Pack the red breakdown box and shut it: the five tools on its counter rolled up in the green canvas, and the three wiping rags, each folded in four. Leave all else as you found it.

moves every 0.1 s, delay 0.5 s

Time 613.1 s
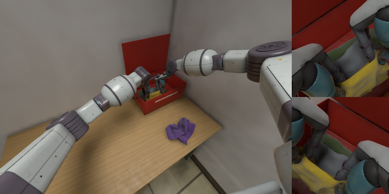C546 R528661422504595468440528575000t520545653i531562655m506564652e606554339 L504661408523595479527473408000t518455653i530438655m506433653e420610310 E488545

R492508515498500498500e472511508 L491507516498500499500
R493509514498500498500e472513507 L491508514498500499500
R493507515499500499500e473512506 L491506514498500499500
R493506515499500499500e472512506 L492506514
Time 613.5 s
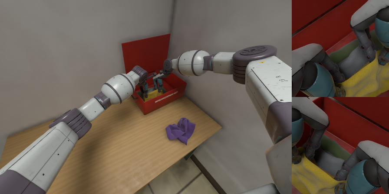C546 R525665428505594465441531574000t520545653i531562655m506564652e597559343 L500664414526594476527469409000t518455653i530438655m506433653e423609311 E488545

R494507512499500499500 L493507511499500499500
R496506508 L494505509
R498501506500500499500 L496501505500500500500
hold
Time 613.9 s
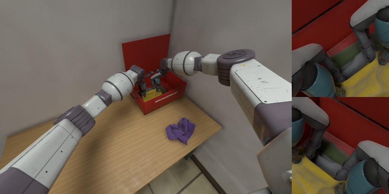C546 R521668434507592462441535573000t520545653i531562655m506564652e586563346 L497667420527592472526465410000t518455653i530438655m506433653e427606314 E488545

hold
hold
hold
hold
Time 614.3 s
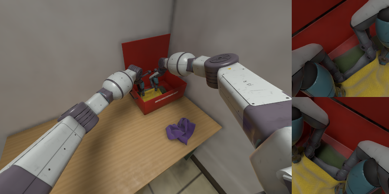C546 R519671438508591460442537572000t520545653i531562655m506564652e576568348 L495670425528591470525463411000t518455653i530438655m506433653e431604315 E488545

hold
hold
hold
hold
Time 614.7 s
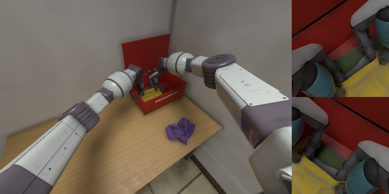C546 R518671439508591460442537572000t520545653i531562655m506564652e574568349 L494670426528591471526463411000t518455653i530438655m506433653e431604316 E488545

R501500500
hold
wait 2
R500501502 L499501501499500500500
R499502503499500500500t505526490i498483492m501496498 L498502503t506474491i498518493m500506498
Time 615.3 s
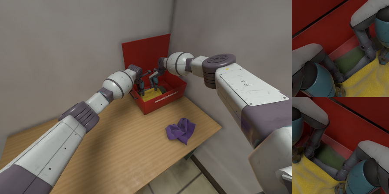C546 R518671439508591460442537572000t520545653i531562655m506564652e574568348 L494670426528591471526463411000t518455653i530438655m506433653e431604316 E488545

R498503504498500500500t503514496i498495497m500501500 L497502504499500499500t504486496i499504498m500501500
R498503504t501504500i496504500m500504502 L496502504499500499500t503496500i500496499m500498501
R498501503t501496501i494510500m500507502 L497501503t503503501i500491500m500494501
R499499502501500500500t502497501i497506499m500504502 L498499503501500501500t504501500i500494499m500499500
R499498502t502494501i498508499m500507501 L500498502502500501500t503504500i500492499m500497500
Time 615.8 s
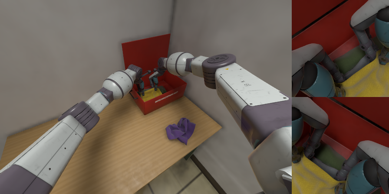C546 R518671439508591460442537572000t520545653i531562655m506564652e574568349 L494670426528591470526463411000t518455653i530438655m506433653e432603316 E488545

R499499502502500500500t501498500i499503500m500504501 L500498501502500501500t501501500i500498500m500499500
R499499502502500501500t500496500i501503500m500507500 L499499501t499504500i500496500m500496500
R498499502502500501500t500499499i501500500m500504500 L498499502502500501500i500499500
R498497504503500502500t500496500i501504500m500507500 L498497504504500502500t499506500i500495500m500495500
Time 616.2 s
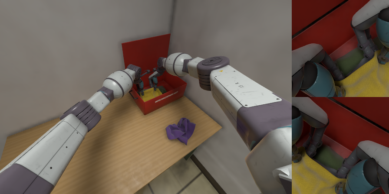C546 R518672441508591458442538572000t520547653i530568655m506568654e570571349 L493671427529591469525461411002t520454653i530432655m506430654e433602317 E488545

R497495505505500503500t500498500i500502500m500503500 L497495504505500503500t500502500i500499500m500498500
R497493505507500503500t500495500i500505500m500503500 L497493505506500503500t500504500i500496500m500496500
R496492504507500504500t500497500i500502500m500499500 L498493505507500503500t500502500i500498500m500498500
R497493504507500504500t500495500i500505500m500502500 L498494505507500503500t500505500i500495500m500495500e491499499
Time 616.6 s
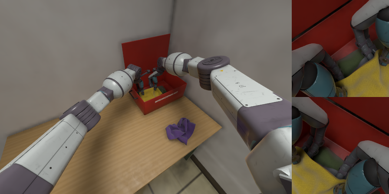C546 R517671442508592461442536573011t522543653i529574654m506575655e571570349 L493670428528592471526464410010t522457653i530426654m506427654e433602317 E488545

R498493505507500504500t500498500i500502500m500501500 L497494504507500504500t500502500i500498500m500498500e490498499
R499488502507500504500t500495500i500505500m500504500 L498488502506500504500t500504500i500496500m500496500e489498499
R500483499506500504500t500498500i500502500m500501500 L501484499506500503500t500502500i500498500m500498500
R502481495506500504500t500495500i500504500m500504500e525483496 L503481496506500503500t500505500i500495500m500495500
